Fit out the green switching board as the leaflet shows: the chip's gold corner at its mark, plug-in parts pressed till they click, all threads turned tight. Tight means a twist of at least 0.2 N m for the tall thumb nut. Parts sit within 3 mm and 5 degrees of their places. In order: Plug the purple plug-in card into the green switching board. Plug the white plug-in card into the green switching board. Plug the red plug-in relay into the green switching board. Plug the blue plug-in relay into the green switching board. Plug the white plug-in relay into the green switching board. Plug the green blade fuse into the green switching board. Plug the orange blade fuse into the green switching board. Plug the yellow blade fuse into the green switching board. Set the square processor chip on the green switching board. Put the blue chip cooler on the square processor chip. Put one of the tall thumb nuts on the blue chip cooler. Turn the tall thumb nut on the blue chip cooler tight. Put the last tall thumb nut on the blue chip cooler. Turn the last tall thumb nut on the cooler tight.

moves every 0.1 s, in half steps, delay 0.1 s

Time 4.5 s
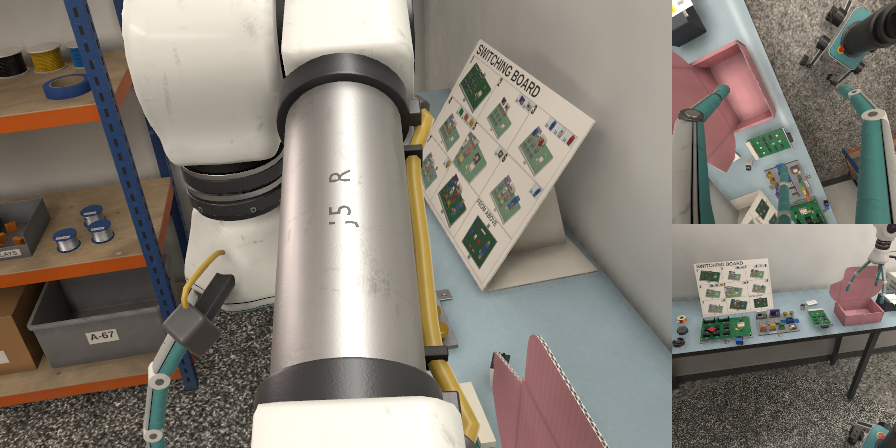C532 R482594331500600500429500571175t500404700i583548700m417548700e489555249

R497498500
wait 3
R496500501e501498494
Re500494493
Re499488491
hold
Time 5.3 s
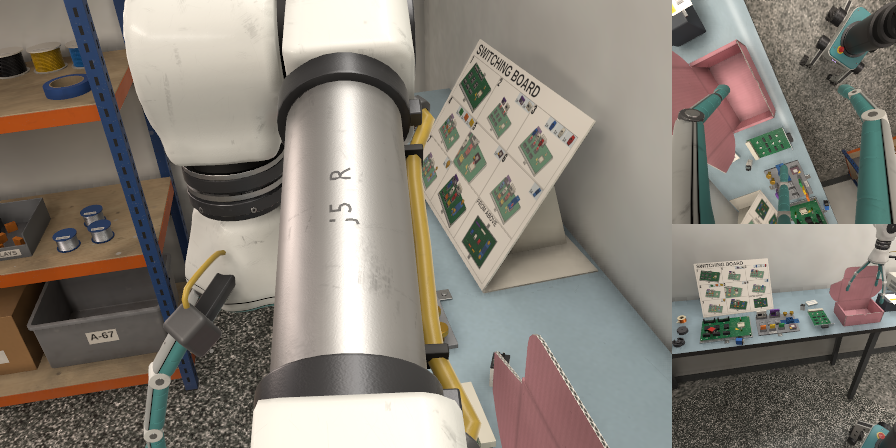C532 R482595331500600500429500571175t500404700i583548700m417548700e488555248

Re497486492
Re496484491
Re494478487
R497498500e496478488
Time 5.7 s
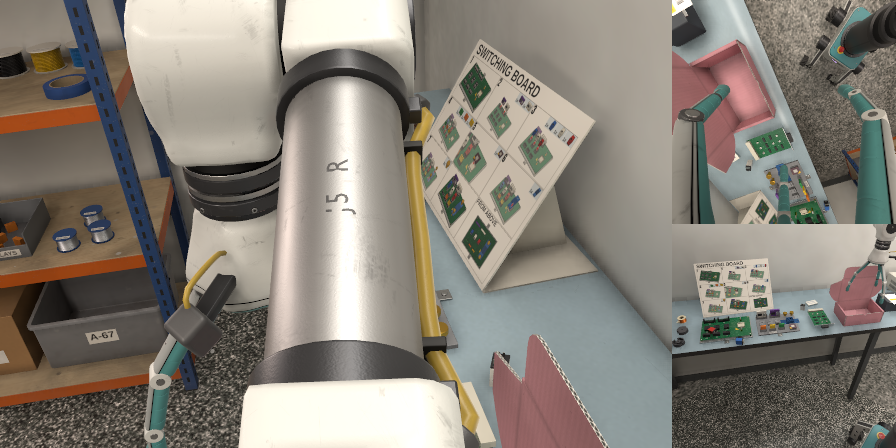C532 R482595331500600500429500571175t500404700i583548700m417548700e488552247

Re496476488
R498500501e495474489
Re494472487
Re494470487
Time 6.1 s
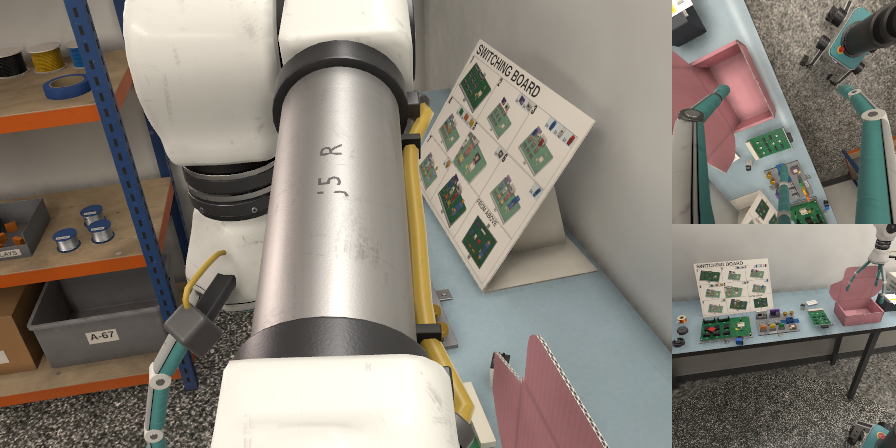C532 R482595331500600500429500571175t500404700i583548700m417548700e487547246

Re494468487
Re494466487
Re494466487
Re495468489
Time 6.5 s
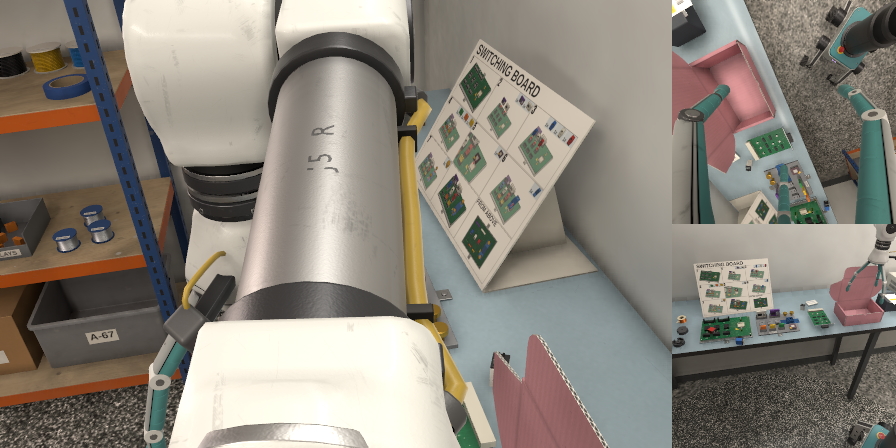C532 R482595331500600500429500571175t500404700i583548700m417548700e485541244

Re498470490
Re498466490
Re496462491
Re496462491
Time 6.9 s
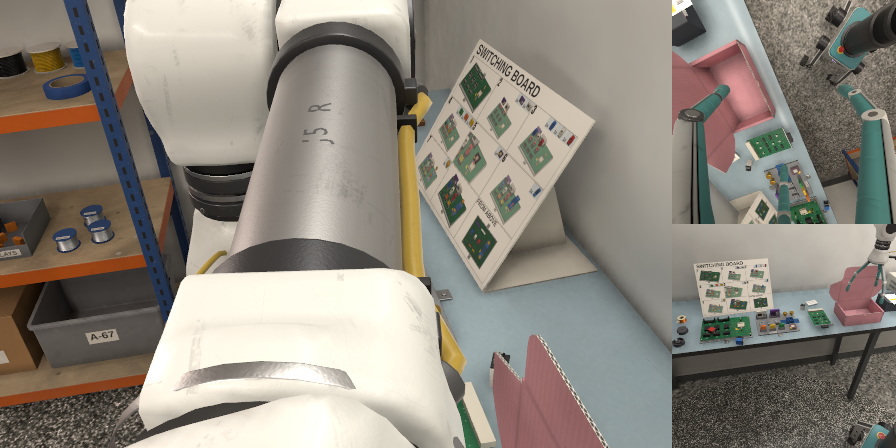C532 R482595331500600500429500571175t500404700i583548700m417548700e484534243

Re496462491
Re497464492
Re497464492
Re498466494
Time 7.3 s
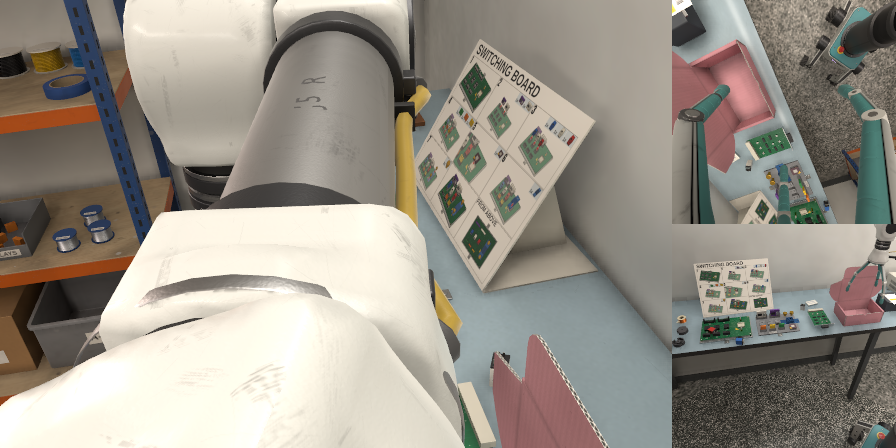C532 R482595331500600500429500571175t500404700i583548700m417548700e484527242

Re498466494
Re501468494
Re501466494
Re501464494
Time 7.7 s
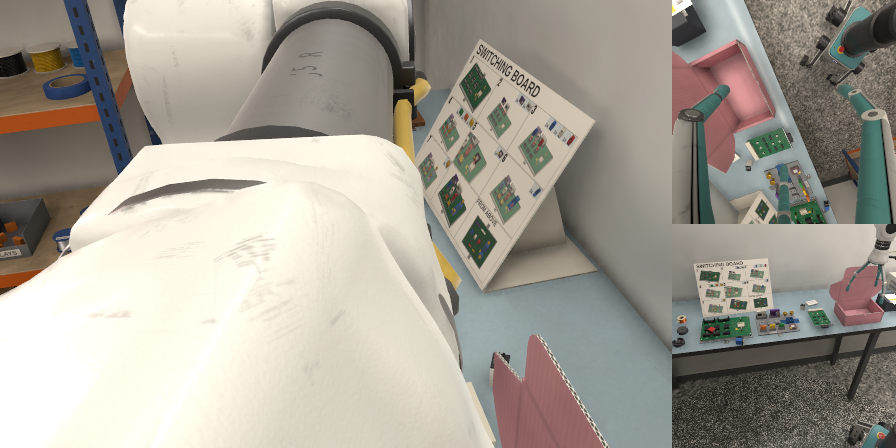C532 R482595331500600500429500571175t500404700i583548700m417548700e483519242

Re500462497
Re500462497
Re502464499
R496496501e503466498
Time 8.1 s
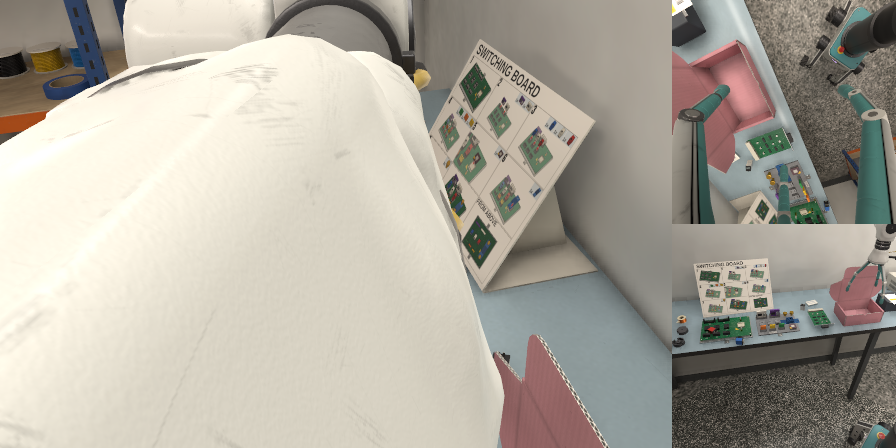C532 R482595331500600500429500571175t500404700i583548700m417548700e483514243

Re503464498
Re504464499
Re503462500
Re503466500
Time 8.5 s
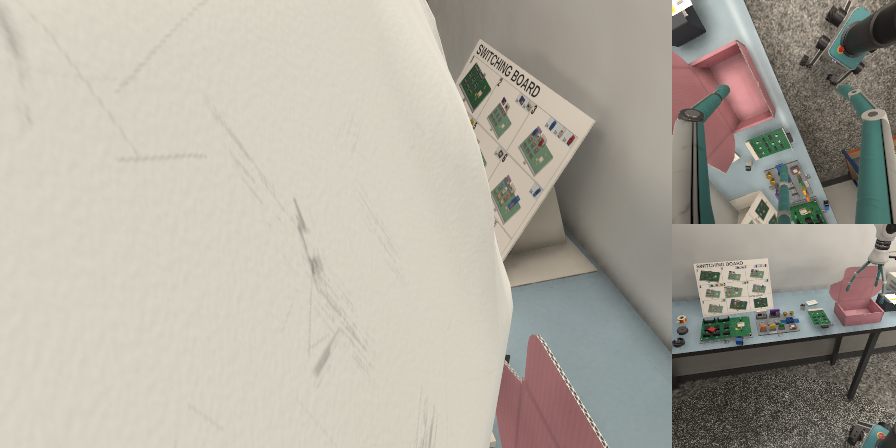C532 R482595331500600500429500571175t500404700i583548700m417548700e484507244

Re503470500
Re504474499
R497496500e506472501
Re507466503
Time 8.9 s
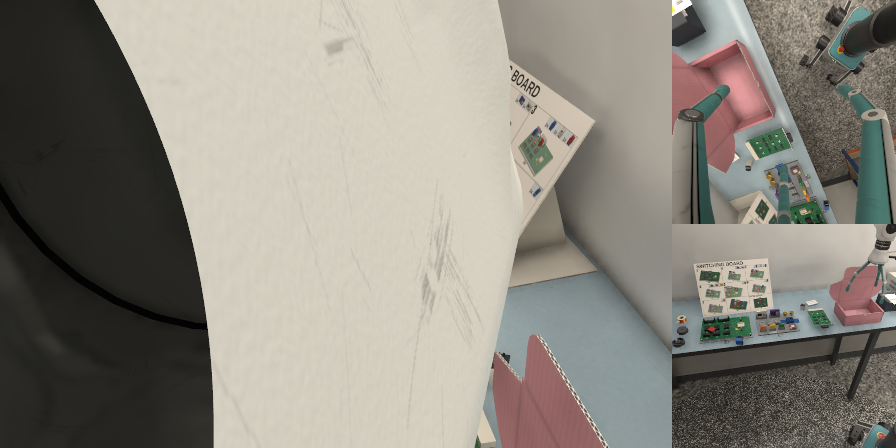C532 R482595331500600500429500571175t500404700i583548700m417548700e484501245

Re505464504
Re505468504
Re504476502
Re504480502
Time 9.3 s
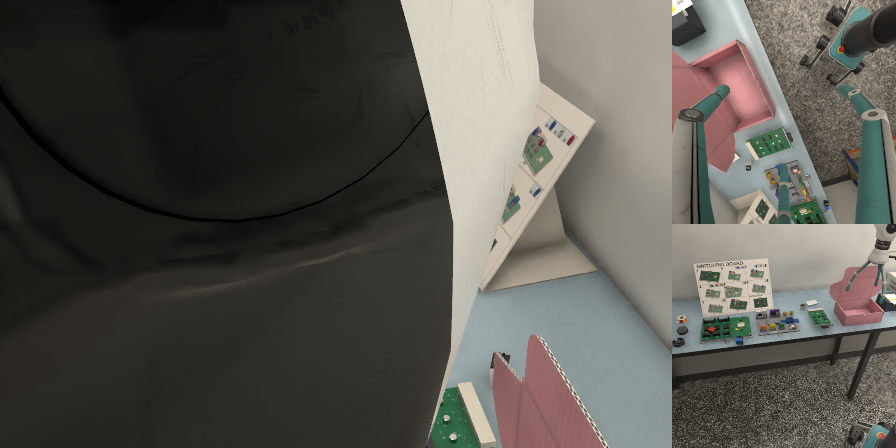C532 R482595331500600500429500571175t500404700i583548700m417548700e485495246

R497496500e503484500
Re503484500
Re503488498
hold
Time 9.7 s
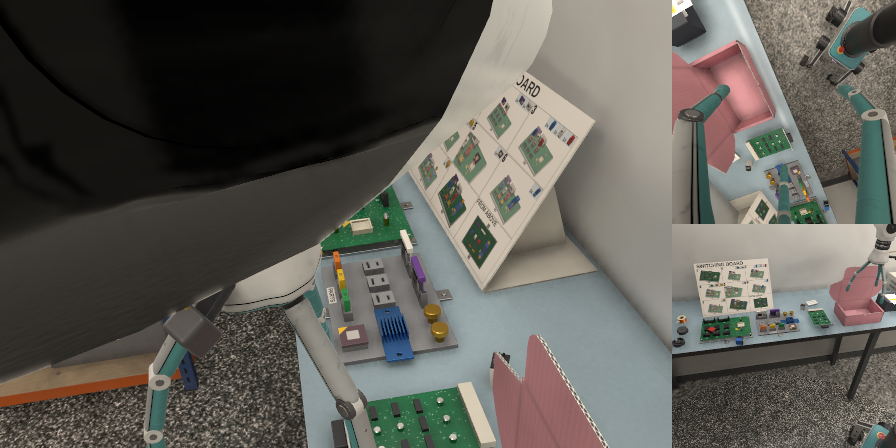C532 R482595331500600500429500571175t500404700i583548700m417548700e486491248

Re503492498
R496496501
hold
hold
